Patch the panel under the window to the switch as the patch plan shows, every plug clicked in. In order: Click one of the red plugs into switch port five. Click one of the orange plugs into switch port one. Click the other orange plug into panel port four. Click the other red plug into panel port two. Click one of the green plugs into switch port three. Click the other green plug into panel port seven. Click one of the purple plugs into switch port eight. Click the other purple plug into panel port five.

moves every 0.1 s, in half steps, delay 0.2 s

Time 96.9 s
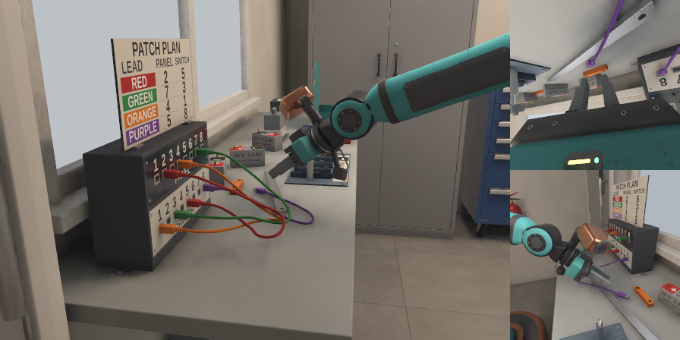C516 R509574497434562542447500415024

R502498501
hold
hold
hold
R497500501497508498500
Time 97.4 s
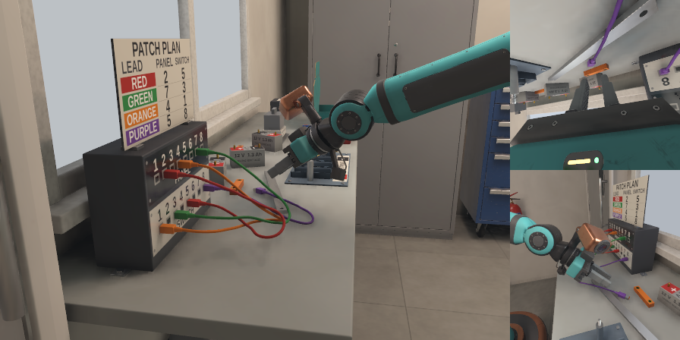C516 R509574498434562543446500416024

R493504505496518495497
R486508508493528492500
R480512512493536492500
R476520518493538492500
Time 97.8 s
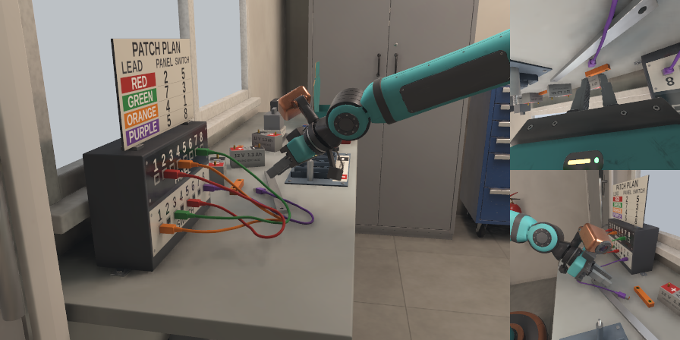C516 R508574498438564546441500420021

R474532522494534494500
R475542525496522495500
R480544523
R485536519
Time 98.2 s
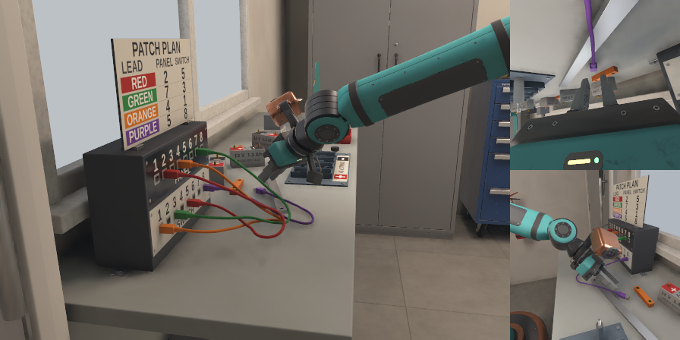C516 R503579501451568554425500433021

R489526515
R495514509
hold
hold
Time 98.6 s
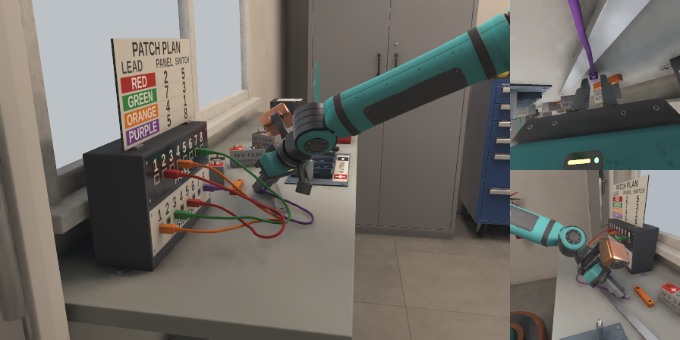C516 R500585505453569555424500435021

R501498498500500500479
hold
hold
hold
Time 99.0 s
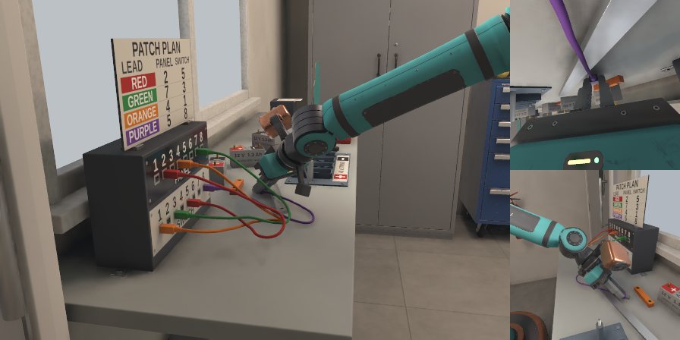C516 R500586505453569555424500435014

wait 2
R505470491500498500500
R509442480502494501500
R513412457503484504500
R514400434504474505500
R511394415505464507500
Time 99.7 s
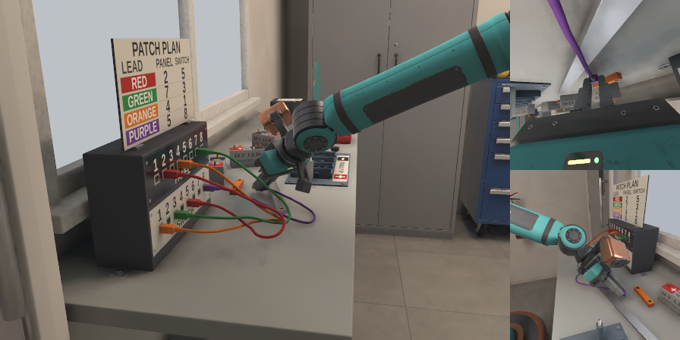C516 R500582504453569555424500435014

R509394402505456507500
R505400390504454509500
R499406384504452509500
R487420376502454508500
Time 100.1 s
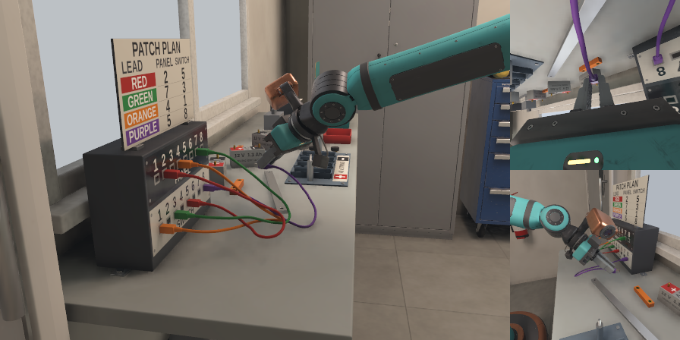C516 R502565491441566547438500422014

R474434371503456506500
R456452367500460504500
R439468372499464502500
R418486394499472502500
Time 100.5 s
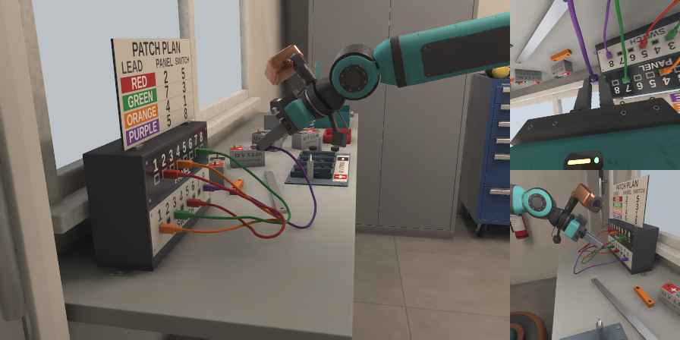C516 R501551471428562531460500408014

R400498421499482502500
R399514455
R413524479
R440526496
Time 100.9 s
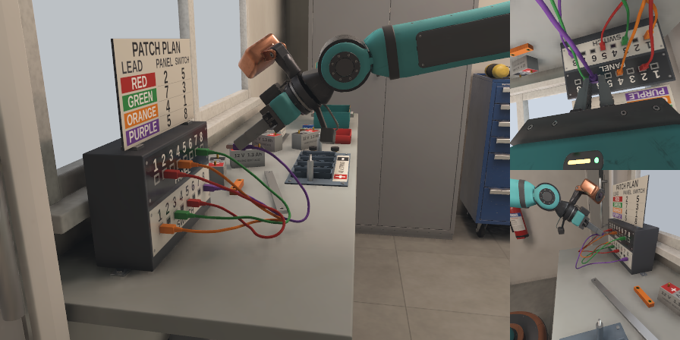C516 R488547452423561519477500403014

R464518503500498500500
R482510504
R495504502
hold
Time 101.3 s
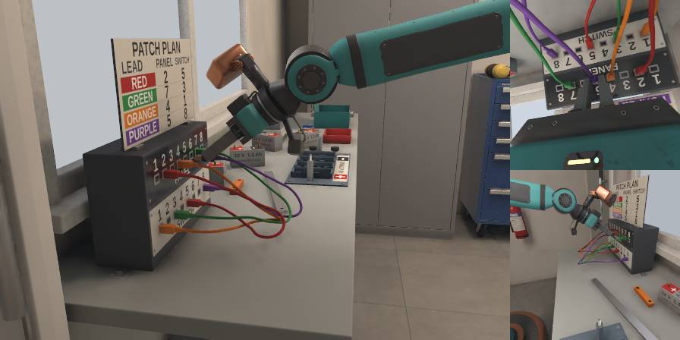C516 R476551449423561517478500402014

hold
hold
R493500501
R485500503500502500500
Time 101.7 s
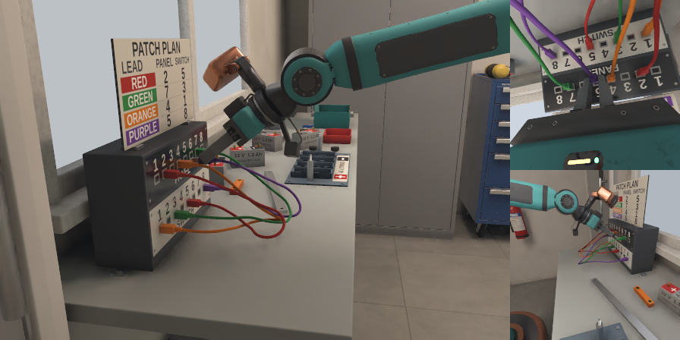C516 R475552450423562517479500402014

R482500504
R485498503
R489496503499500502500
R489496503
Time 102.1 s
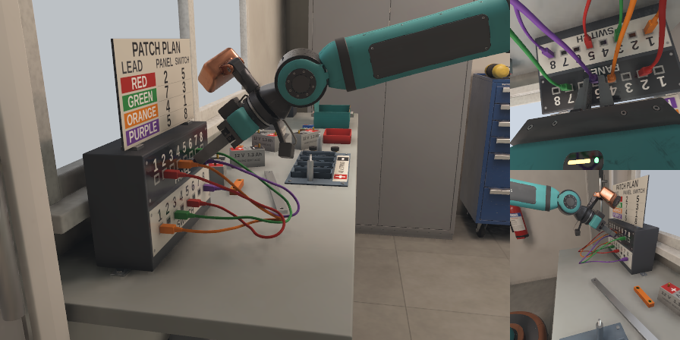C516 R472552450423562517478500402014

R489498503
R487498502
R487498502
R485498503
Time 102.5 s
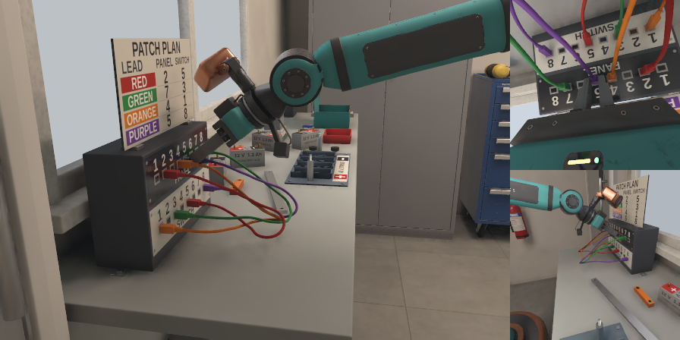C516 R471552451423562517478500402014

R485498503
R482498504
R482498504
R482498504
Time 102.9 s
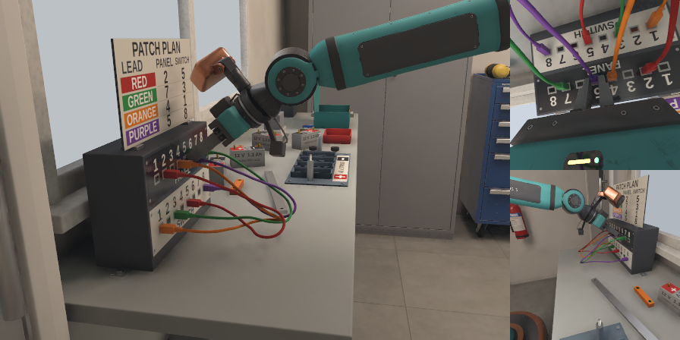C516 R469552451424562517478500402014

hold
hold
R495500502
R505500498
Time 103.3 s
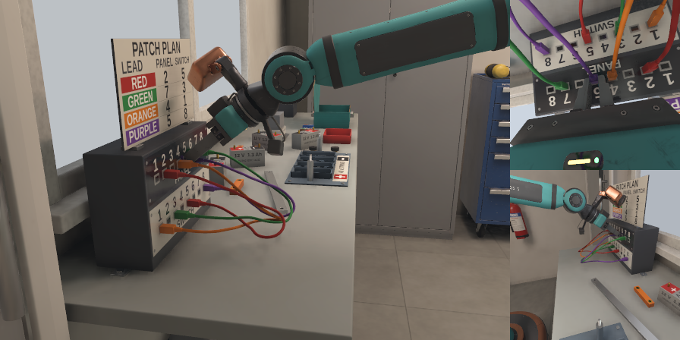C516 R468552451424563517478500402014

R508500498
hold
hold
hold
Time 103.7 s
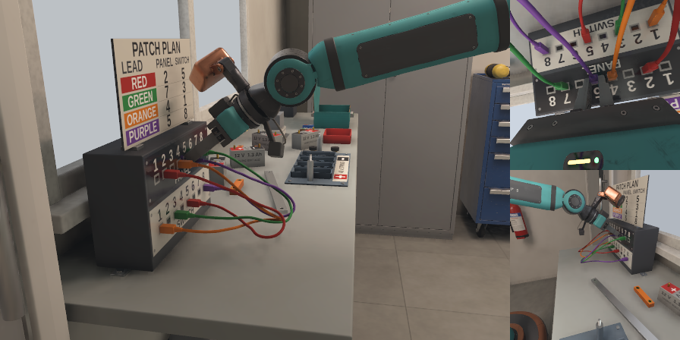C516 R468552451423561517478500402014

hold
R503496499500500500500
hold
hold
hold
R503498499
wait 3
R503498499500500500510
hold
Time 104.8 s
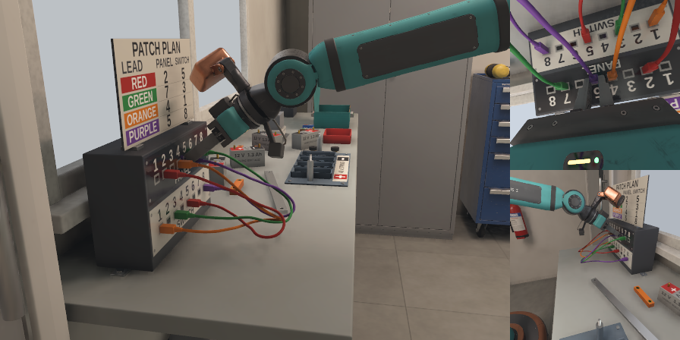C516 R468552451423561517478500402014

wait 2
R505494498
R525480493
R548464488500500500510
R573444484
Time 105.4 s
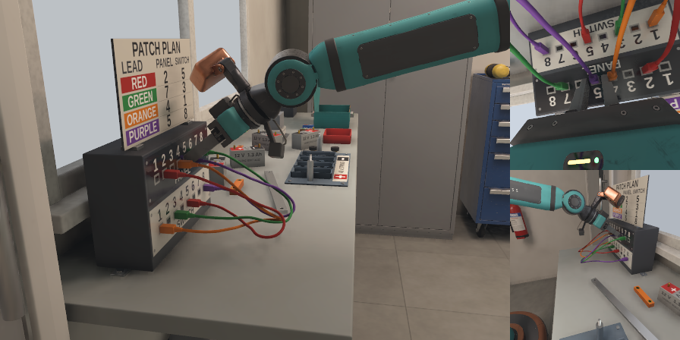C516 R469552451423561517478500402024

R587432480500500500512
R590426479
R584432481500500500505
R569444484
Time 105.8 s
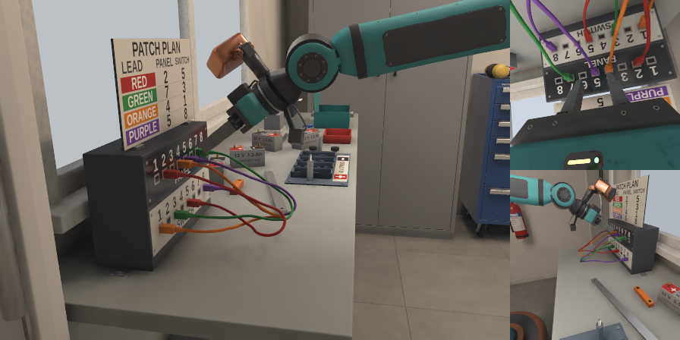C516 R479544449423561517478500402044

R553456488
R536470493
R524482495
hold
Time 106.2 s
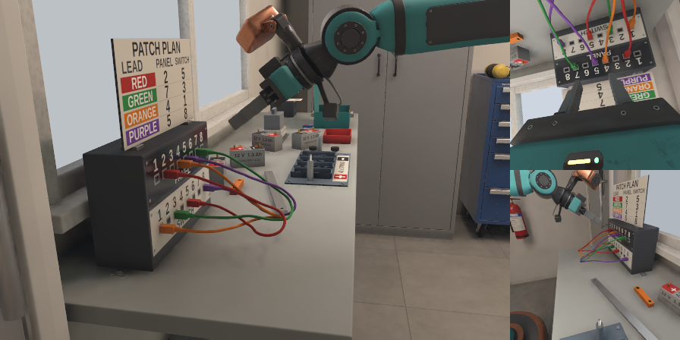C516 R491534446423561517478500402049

hold
R503496499
hold
hold
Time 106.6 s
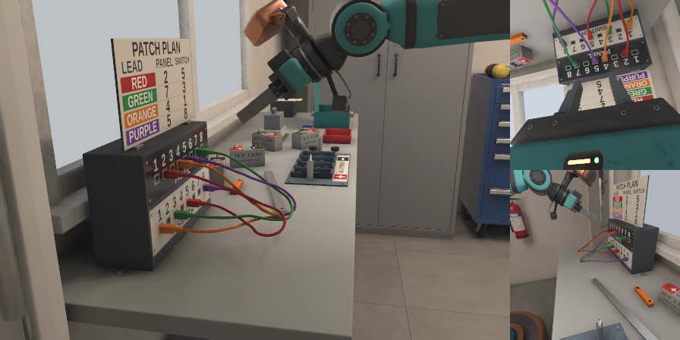C516 R494532445423561517478500402049

hold
hold
hold
hold
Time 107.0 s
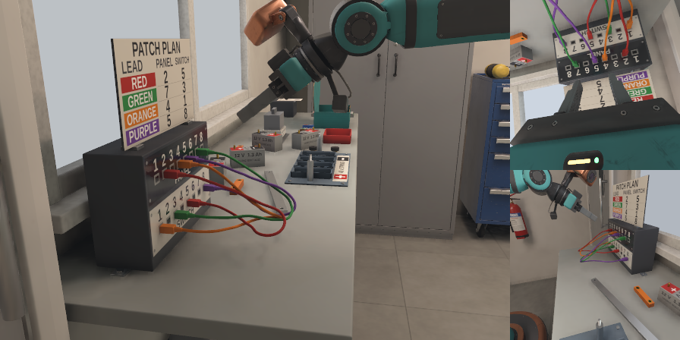C516 R494532445423561517478500402049

hold
hold
hold
hold
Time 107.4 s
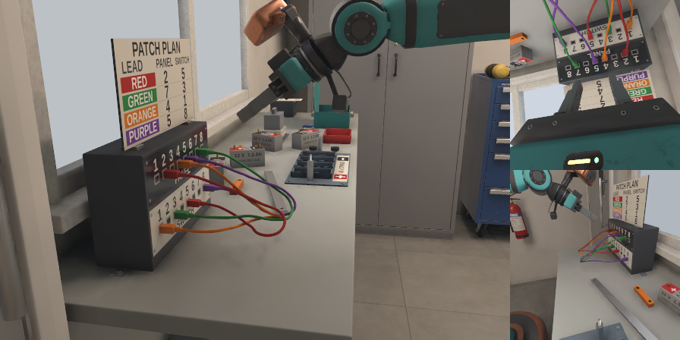C516 R494532445423561517478500402049

done
